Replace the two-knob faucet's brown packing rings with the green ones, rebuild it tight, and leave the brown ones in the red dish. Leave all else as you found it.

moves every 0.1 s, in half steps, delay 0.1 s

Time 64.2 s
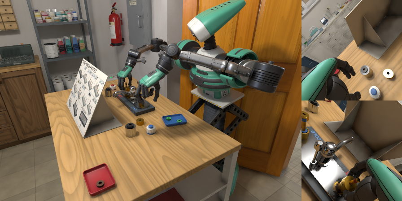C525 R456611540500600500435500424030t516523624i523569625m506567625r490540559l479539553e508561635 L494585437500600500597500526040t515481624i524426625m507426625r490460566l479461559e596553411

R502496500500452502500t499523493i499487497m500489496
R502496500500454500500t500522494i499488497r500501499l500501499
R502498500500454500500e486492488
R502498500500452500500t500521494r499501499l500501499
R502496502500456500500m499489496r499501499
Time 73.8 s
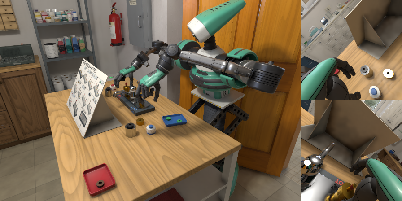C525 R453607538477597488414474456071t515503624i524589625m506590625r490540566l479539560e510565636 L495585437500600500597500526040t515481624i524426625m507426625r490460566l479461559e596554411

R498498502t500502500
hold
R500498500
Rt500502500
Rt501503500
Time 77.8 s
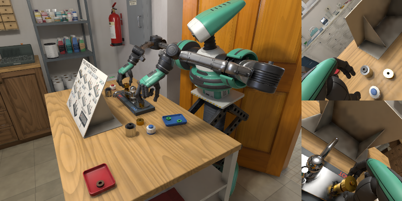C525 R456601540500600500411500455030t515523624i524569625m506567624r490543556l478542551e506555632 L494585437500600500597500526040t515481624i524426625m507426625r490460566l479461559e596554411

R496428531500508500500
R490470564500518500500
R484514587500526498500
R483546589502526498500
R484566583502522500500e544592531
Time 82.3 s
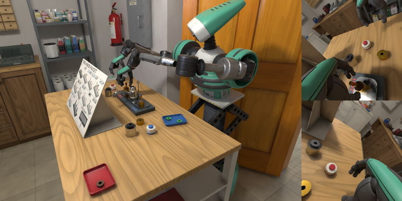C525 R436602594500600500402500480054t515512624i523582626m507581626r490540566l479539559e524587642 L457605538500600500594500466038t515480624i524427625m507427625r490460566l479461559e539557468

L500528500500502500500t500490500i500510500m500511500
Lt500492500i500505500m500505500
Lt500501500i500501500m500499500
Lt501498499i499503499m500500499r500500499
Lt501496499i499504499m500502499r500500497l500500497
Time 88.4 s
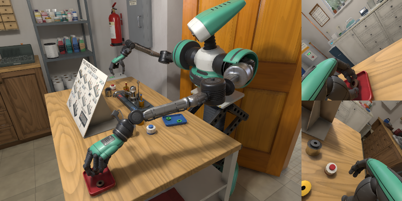C525 R436602594500600500402500480054t515512624i523582626m507581626r490540566l479539559e525587642 L450621374475595480574533559018t515471624i524438626m507438625r490458558l478459552e559573430

hold
hold
hold
hold
R510494485500498500500t500506500i500495500m500494500 L500498500t501497500i499503500m500501500
R520488465t500511500i500489500m500489500 L500496500t501500500i500501500m500501500
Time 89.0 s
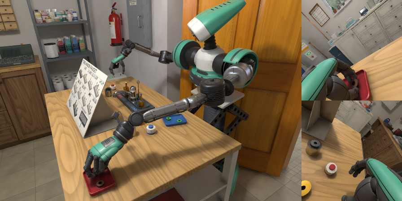C525 R436602594500600500402500480054t515512624i523581626m507581626r490540566l479539559e525587642 L450622374475595480574533559017t515471624i524438626m507438625r490458558l478459552e559574430

R533480442t500504500i500498500m500498500 Lt500501500i500499500m500499500
R545476424500498500500t500509499i500496499m499496499r500500498l500501498 L502494500t500501500i500498500m500498500
R552472413t500502500i500496500m500497500r500499500l500501500 L502490500t500502500i500497500m500497500
R555470409500498500500t500504500m500495500 L500486500t500503500i500497500m500496500
R555472409500498498500t500499500i501500500m501500500r500500501l500500501 L500472500t500504500i500494500m500494500r500501503l500501502
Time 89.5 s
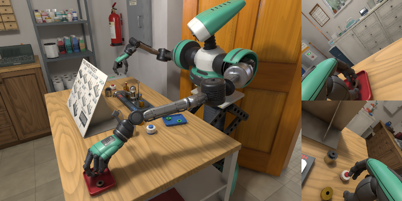C525 R447596575500600500402500478035t515522624i523572625m506572625r490540565l479539559e521582642 L450620374474595480574533559022t515473624i524435626m507436625r490458558l478459552e559573429

R550474415500498498500t500508499i500497499m500497499r500501499 L500462500t500502500r500501504l500501504
R532482448t500501500i500499500m500499500r500501500 L502472500i499497499r500500504l500501503
R512494482t500504499i500496499m499497499 Lr500500503
Rt500498500i500500501m500500501r500500501e500510496 Ll501500502
Lr500500502
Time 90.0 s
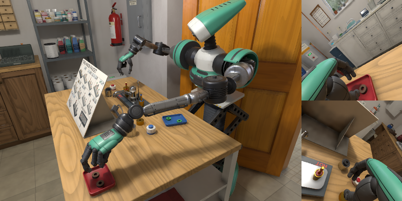C525 R455592560500600500403500477028t515526624i524569625m506569625r490541566l478539559e514569639 L450614374474595480574533559030t515476624i524431625m507431625r490458563l478460556e560570428

R498498502e498520496 Lr500500502
Re495520495 Ll500500502
R500498502e493522491 Lr500501501
Ri500500499e493524491
Re491536489 Lr500501501l501500501
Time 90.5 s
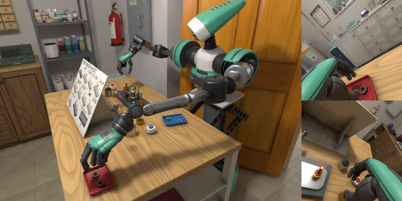C525 R455592560500600500403500477030t515525624i524570626m507570626r490540566l478539559e513574638 L450614374474594480573533559030t515476624i524431625m507431625r490459565l478460559e560570428

Re488544483
Re485550478 Lt500501500i500499500m500499500
R510492483e482516482 L510484501t500505500i500495500m500495500
R523488461e478472489 L522466501502498498500
R532482452e472474481 L530452500
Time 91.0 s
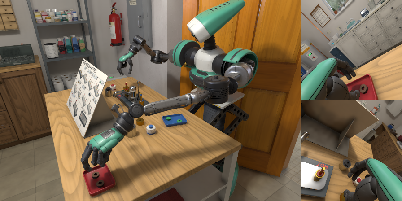C525 R457590556500600500403500476030t515525624i524570625m507570626r490540566l478539559e508581633 L452611374475595480573532560037t515479624i524427625m507427625r490460566l479461559e563568426

R537480441e451516448 L545456503503500496500
R545476422498498498500e434524419 L567462504507500493500
R551472409500496498500e430502410 L587466503509498491500
R555470407e436480409 L597470502509498491500
R559474406500498500500e447464412 L599468504509500491500
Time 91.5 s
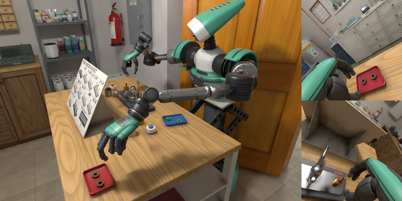C525 R467585537501600500403501475030t515525624i524570625m507570626r490540566l478539559e495583618 L468602375480597484574526562040t514481624i524426625m507426625r490459566l479461559e578563416

R561486410e458458419 L599470506509500491500
R562500412498496500500e468456421 L600472508509498489500
R564514414e475458427 L597474506509498489500
R566526417e481458428 L597474504509500489500
R567538423500498498500e487458431 L599474504509500491500
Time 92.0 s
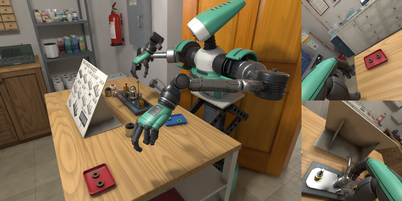C525 R484584513500600500404500473030t515525624i524570625m507570626r490540566l478539559e484572596 L495594376488599490575515565040t514481624i524426625m507426625r490459566l479461559e601560410

R567544425e493456428 L599472506509500491500
R569544425500496498500e499452424 L597472506509498489500
R567544425e506448419 L593472505509498489500
R567546425e514446414 L587476503509500491500
R567544425498498498500e523446410 L575480503507500493500
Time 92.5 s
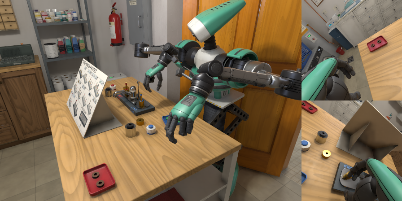C525 R502596492500600501404500471030t515524624i524570625m507570626r490540566l478539559e482559574 L521587377497600497574505567040t514481624i524426625m507426625r490460566l479461559e621561410

R567544425e527472406 L553486502505500493500
R565544425498498500500e530500402 L531490502503500496500
R565546425e534516403 L512496501
R563544426500498498500e541518408
R562540430500496498500
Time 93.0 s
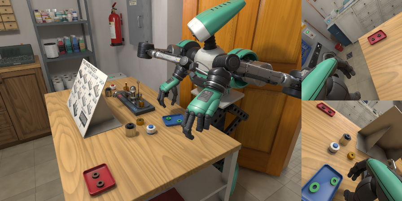C525 R520609471500600500405500470030t515524624i524570625m507570626r490540566l478539559e489553548 L532585378500600500574500567040t514481624i524426625m507426625r490459566l479461559e630562412

R553534443
R537524459e529530454
R521514475
hold
hold
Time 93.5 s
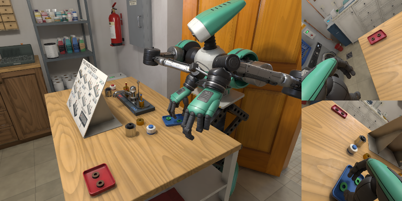C525 R530616459500600501405501468030t515524624i524570625m507570626r490540566l478539559e498559532 L532585378500600500574500567040t514481624i524426625m507426625r490459566l479461559e629562412

R500498502
hold
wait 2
L502500500
hold
hold
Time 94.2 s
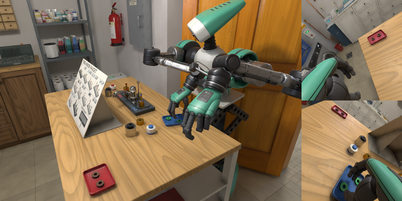C525 R530616459500600500405500468030t515524624i524570625m507570626r490540566l478539559e498560532 L532585378500600500574500567040t514481624i524426625m507426625r490459566l479461559e630562412

hold
R500514500498500500500
R500528500
R500534500e496530500
R500530500e496540500
R500518502e498530500
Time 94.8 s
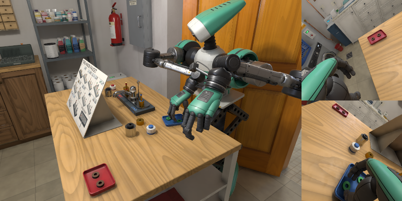C525 R530621459500600499405500468030t515524624i524570625m507570626r490540566l478539559e498563532 L532585378500600500574500567040t514481624i524426625m507426625r490459566l479461559e630562412

hold
hold
Rm499501500
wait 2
Rm500501501
hold
Rt500501501i500499501m500499501
R500502500t500504501i500496501m500496501
Rt500504500i500496500
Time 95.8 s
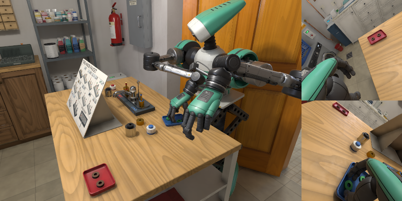C525 R530623459500600499405500468030t515524624i524570625m506569625r490540566l478539559e498567532 L532585378500600500574500567040t514481624i524426625m507426625r490459566l479461559e630562412

R502502502t500506500i500494500m500495500
Rt500502499i500498499m500499499
Ri500499500r500500499
Rt500501500i500498500m501500500l501500499
Ri500498500m500499500
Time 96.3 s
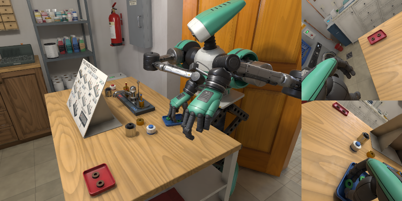C525 R530623459500600499405500468021t515529624i524566625m506565625r490540566l478539559e498567532 L532585378500600500574500567040t514481624i524426625m507426625r490460566l479461559e630562412

Rr500500499
hold
Rt500502499
hold
R500500500
R500496500t500501500
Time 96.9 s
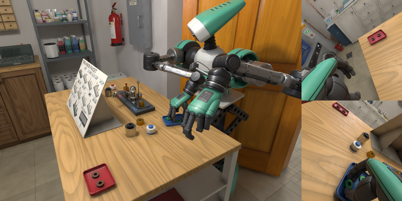C525 R530623459500600499405500468020t515530624i524565626m506565625r490540565l479539558e498567532 L532585378500600500574500567040t514481624i524426625m507426625r490459566l479461559e630562412

R500494500
R500492500
R500488502
R500486502
R500484500
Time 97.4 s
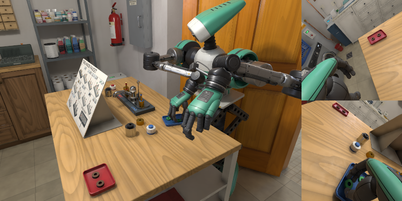C525 R530621459500600499405500468020t515530624i524565626m506565625r490540565l479539558e498566532 L532585378500600500574500567040t514481624i524426625m507426625r490460566l479461559e630562412

R502484500
hold
hold
hold
R495480505
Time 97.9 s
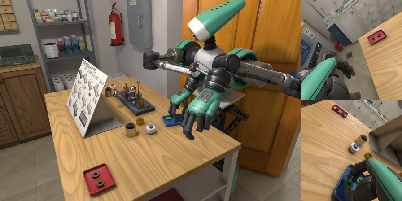C525 R530618459500600499405500468020t515530624i524565626m506565625r490540565l479539558e498565532 L532585378500600500574500567040t514481624i524426625m507426625r490460566l479461559e630562412

R487462510500498500500e488476518
R469452524498488500500e475452541
R450452536498480500500e460448569
R435458546500476500500e452466588
R430462551500474500500e454480600
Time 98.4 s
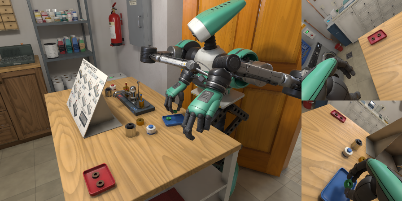C525 R524609463500600499408500461020t515530624i524565625m506565625r490540565l479539558e493557541 L532585377500600500574500567040t514481624i524426625m507426625r490460566l479461559e630562412

R428464553500472500500e459492608
R430462551500472502500e467502607
R430462553500474502500e475514606
R428464553500474500500
R426464551500474500500
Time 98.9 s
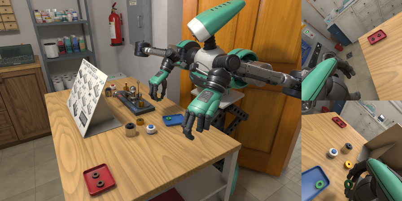C525 R503598479500600499422500437020t515530624i524565625m506565625r490540565l479539558e482556575 L532585378500600500574500567040t514481624i524426625m507426625r490460566l479461559e630562412

R428464551502474502500
R433466548500476502500
R441470544500478500500
R454476534500482500500
R470484522500488502500e508496533
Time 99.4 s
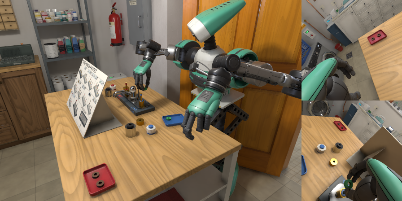C525 R486590491500600500437500422020t515530624i524565625m506565625r490540565l479539558e484559594 L532585378500600500574500567040t514481624i524426625m507426625r490460566l479461559e630562412

R485492510
hold
hold
hold
R502516502
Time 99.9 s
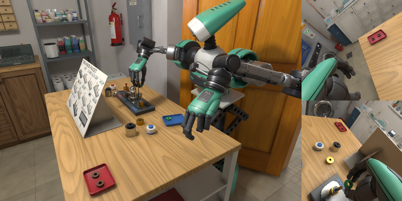C525 R482588494500600500441500419020t515530624i524565625m506565625r490540565l479539558e485558598 L532585378500600500574500567040t514481624i524426625m507426625r490460566l479461559e630562412

R502532504500498498500
R502536502
R500532500
R502520500
hold
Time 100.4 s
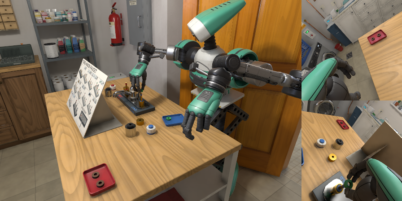C525 R482596495501600500442500419020t515530624i524565625m506565625r490540565l479539558e485561599 L532585378500600500574500567040t514481624i524426625m507426625r490459566l479461559e630562412

hold
hold
R498502500
R498506500
R498510502
R500510502
